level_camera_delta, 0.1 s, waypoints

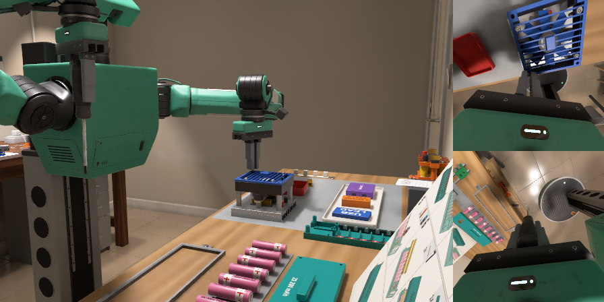R -259 5 710, -1 100 0, -71 -1 70, 29. L 71 199 1046, 0 100 0, -75 0 -67, 7. Base. Camera 309, 0 15 99, 100 1 0

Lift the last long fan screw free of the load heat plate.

R501501500501499500471 L500498500500456500493 B500500500
